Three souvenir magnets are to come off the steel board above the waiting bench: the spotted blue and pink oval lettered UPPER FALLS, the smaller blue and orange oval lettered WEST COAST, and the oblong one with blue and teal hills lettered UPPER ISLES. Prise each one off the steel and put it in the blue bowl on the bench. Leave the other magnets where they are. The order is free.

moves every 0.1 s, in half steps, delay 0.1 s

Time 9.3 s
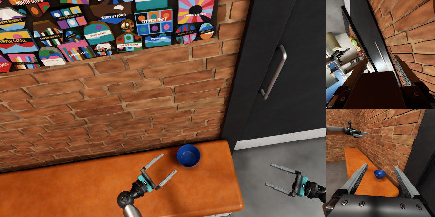C562 R583794319410508543542497590080e627772229 L477772331576507565439469573080e466769233

hold
E492490
E472465
E446432
E422402
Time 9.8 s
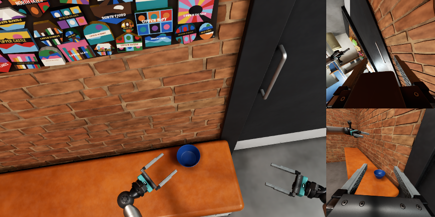C562 R583794319410508543542497590080e627772229 L477772331576507565439469573080e466769233

E409387
E411389
E428410
E455443
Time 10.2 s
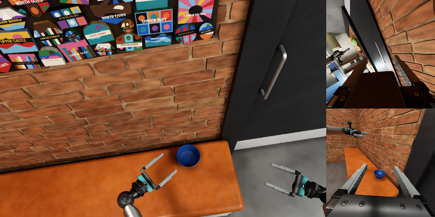C562 R583794319410508543542497590080e627772229 L477772331576507565439469573080e466769233

hold
hold
hold
hold
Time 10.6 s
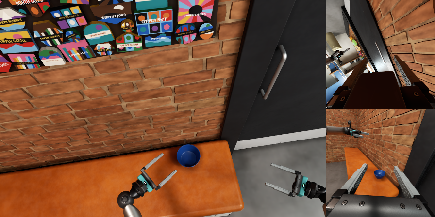C562 R583794319410508543542497590080e627772229 L477772331576507565439469573080e466769233

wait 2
L500484506503498503500
L502466515507494506500
L502448523512490510500
L502432530515488512500
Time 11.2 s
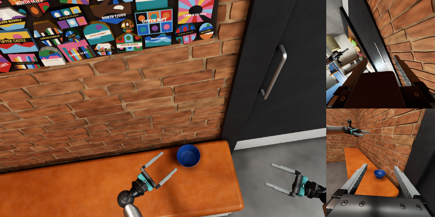C562 R583794319410508543542497590080e627772229 L477769332575507566439467572080e466769233

L503412534520484516500
L504400536524482519500
L506396539523480521500
L504398536521480522460
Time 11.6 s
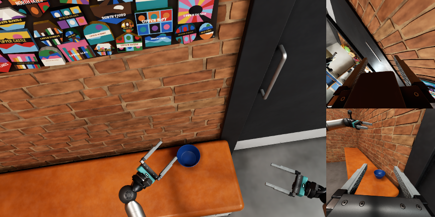C562 R583794319410508543542497590080e627772229 L478750339565504576436449558080e465768236

L503400534521480522460
L503400534520478524460
L505402535520478526500
L504400532518478526500
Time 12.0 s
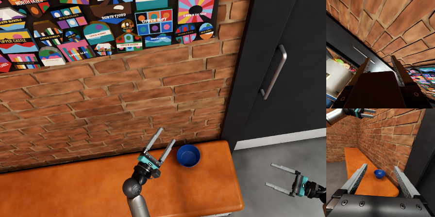C562 R583794319410508543542497590080e627772229 L478730346554502584439432541062e463764242

L502402532516478525500e496466553
L502404532516478525500
L503406534515478527500
L503406534513478528500
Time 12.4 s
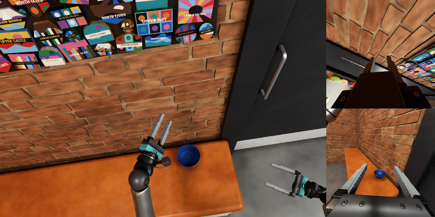C562 R583794319410508543542497590080e627772229 L479706354537499593450415519036e461756253

L501408534511478528500
L501410535511478528500
L501414535509478529500
L498414537509476529500
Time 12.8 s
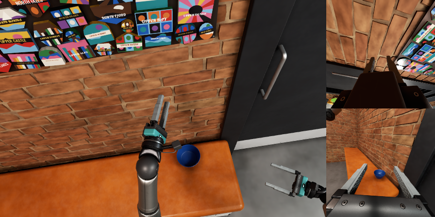C562 R583794319410508543543497590080e627772229 L480685362521497598468405504036e462744266

L500416539507476529500
L498420543505476528500
L497424549505476528500
L496430551505478528500
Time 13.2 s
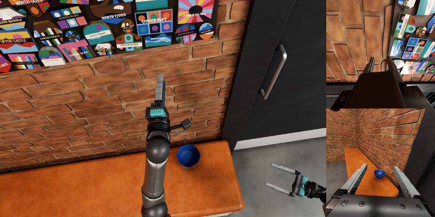C562 R583794319410508543543497590080e627772229 L480666371504495600490401495036e467728277

L494446550501480525500
L494464546501484519500
L495480534501492511500
L496490522
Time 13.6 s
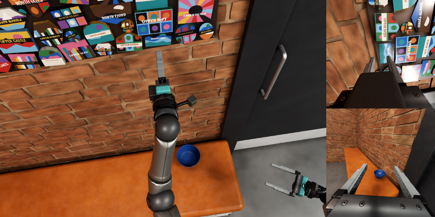C562 R583794319410508543543497590080e627772229 L479654382490492599509401493036e474713283

L497496512
L500500506500500500500
hold
hold
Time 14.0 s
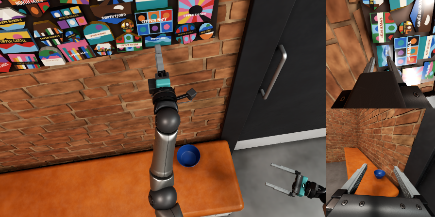C562 R583794319410508543542497590080e627772229 L478652385489492599511401493036e475710284

hold
L501500502
L503500505
L504498507499500502500
L506498510
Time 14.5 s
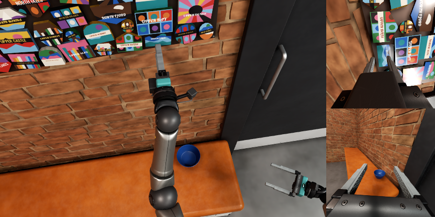C562 R583794319410508543542497590080e627772229 L479652385489492599511401493036e476710284

L506500510499500502500
L506498508501500502500
L504498507
L504500509499500502500
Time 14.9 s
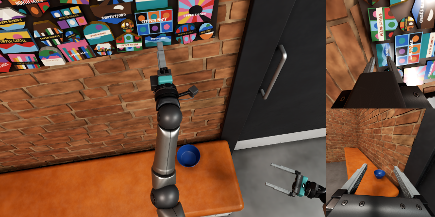C562 R583794319410508543542497590080e627772229 L480652388489492599513401493036e477709285

L502500509
L502500509
L500500506
L498500506
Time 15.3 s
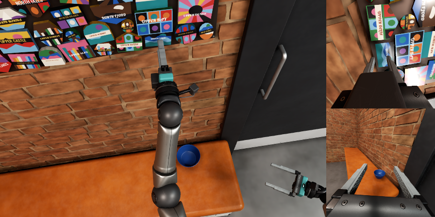C562 R583794319410508543542497590080e627772229 L480652390489492599514401493036e478707285

L499500504
L499500504
L499500504
hold
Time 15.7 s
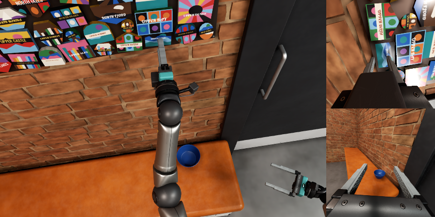C562 R583794319410508543542497590080e627772229 L480652391489492599514401494036e479707286

L499500502
L499500504
L501500504
L501500504
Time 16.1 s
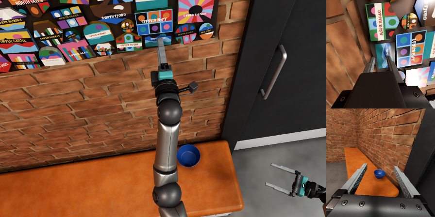C562 R583794319410508543542497590080e627772229 L480652391489492599514401493036e479706286

hold
L499500504
hold
L500500500
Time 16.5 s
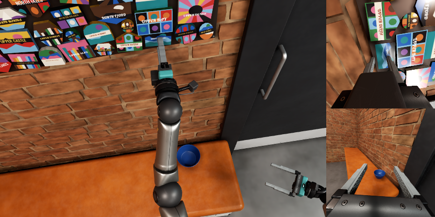C562 R583794319410508543542497590080e627772229 L480652392489492599514401494036e480705286

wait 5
L499500502
L499500504
hold
hold
L499502504
L499504504
L499506504
